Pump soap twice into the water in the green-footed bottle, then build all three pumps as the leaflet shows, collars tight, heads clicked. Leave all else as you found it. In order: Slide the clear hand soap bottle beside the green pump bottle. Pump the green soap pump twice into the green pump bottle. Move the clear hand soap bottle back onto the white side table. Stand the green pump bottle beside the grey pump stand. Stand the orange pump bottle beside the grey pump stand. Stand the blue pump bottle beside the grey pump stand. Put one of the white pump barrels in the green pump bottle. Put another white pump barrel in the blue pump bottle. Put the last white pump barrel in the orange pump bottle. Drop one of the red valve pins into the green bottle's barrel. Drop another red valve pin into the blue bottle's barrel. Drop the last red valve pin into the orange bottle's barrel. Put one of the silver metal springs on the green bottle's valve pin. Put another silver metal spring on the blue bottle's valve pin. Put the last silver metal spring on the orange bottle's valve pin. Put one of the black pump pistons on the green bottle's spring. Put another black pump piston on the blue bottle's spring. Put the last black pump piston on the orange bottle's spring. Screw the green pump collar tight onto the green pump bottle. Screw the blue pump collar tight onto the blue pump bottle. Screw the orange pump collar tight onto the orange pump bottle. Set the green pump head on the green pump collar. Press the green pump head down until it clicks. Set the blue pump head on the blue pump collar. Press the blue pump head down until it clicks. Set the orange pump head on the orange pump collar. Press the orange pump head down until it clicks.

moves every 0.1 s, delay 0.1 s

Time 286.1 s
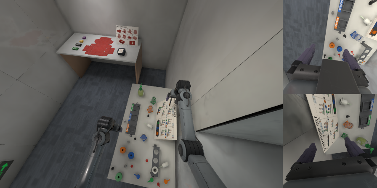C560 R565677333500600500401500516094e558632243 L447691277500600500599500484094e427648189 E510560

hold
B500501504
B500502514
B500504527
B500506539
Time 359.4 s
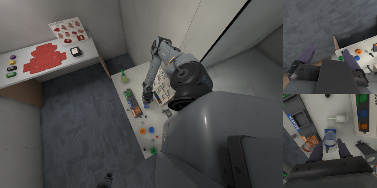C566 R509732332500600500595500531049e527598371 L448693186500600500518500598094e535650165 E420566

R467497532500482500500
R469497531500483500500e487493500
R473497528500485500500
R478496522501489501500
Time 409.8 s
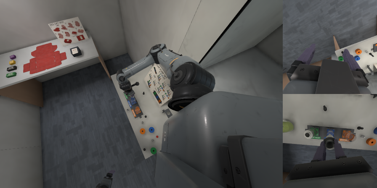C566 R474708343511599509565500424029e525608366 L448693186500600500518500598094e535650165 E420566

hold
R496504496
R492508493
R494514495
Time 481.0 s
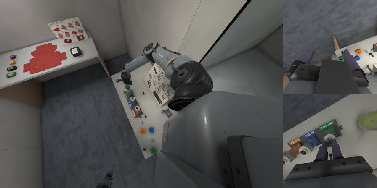C566 R461729370493600499482500598019e517605366 L448693186500600500518500598094e535650165 E420566

R501500500
hold
R500501500
R499504500500500498500
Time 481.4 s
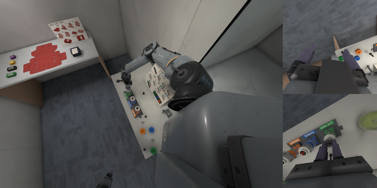C566 R461729370493600499482500598019e517605366 L448693186500600500518500598094e535650165 E420566

R499507500501500497500
R499508500501500496500
R500507500501500496515
R499504500
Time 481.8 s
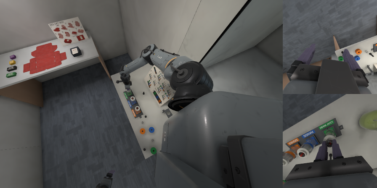C566 R461732370498600499482500598019e513608363 L448693186500600500518500598094e535650165 E420566

hold
R500500500
hold
hold
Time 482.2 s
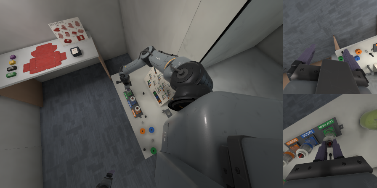C566 R461733370499600500482500598029e511609362 L448693186500600500518500598094e535650165 E420566

hold
hold
hold
hold
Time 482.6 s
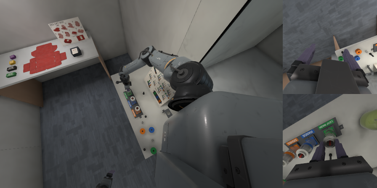C566 R461733370499600500482500598034e511609362 L448693186500600500518500598094e535650165 E420566

hold
hold
R500491499
R501482498500500499503
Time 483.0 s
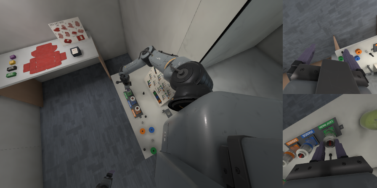C566 R461733370499600500482500598034e512608363 L448693186500600500518500598094e535650165 E420566

R504481494
R506486486
R511493479
R513498474
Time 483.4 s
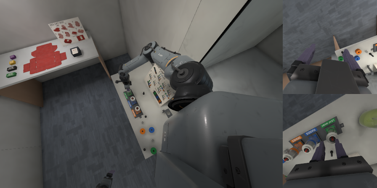C566 R462726366500600500482500598038e515604366 L448693186500600500518500598094e535650165 E420566

R516501465
R519501459e508498503
R521502455
R520501455
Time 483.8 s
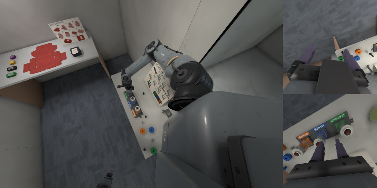C566 R469725352500600500482500598037e520603367 L448693186500600500518500598094e535650165 E420566

R521501454
R522501454
R521501454
R521501454
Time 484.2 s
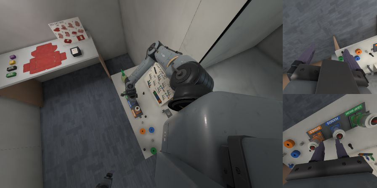C566 R480726329500600500482500598037e522606366 L448693186500600500518500598094e535650165 E420566

R520502456
R519502460
R516504465
R513508470
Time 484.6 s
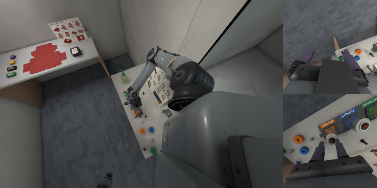C566 R488726312500600500482500598037e521611363 L448693186500600500518500598094e535650165 E420566

R512514474
R512521476
R512528474
R513532471
